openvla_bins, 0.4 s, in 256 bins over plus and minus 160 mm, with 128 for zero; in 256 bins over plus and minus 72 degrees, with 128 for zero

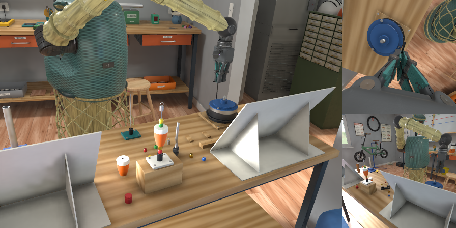R 229 -165 1347, -4 90 44, -59 -38 72, 4. Camera 613, 5 -90 -44

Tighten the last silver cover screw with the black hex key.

128 128 128 128 128 128 71
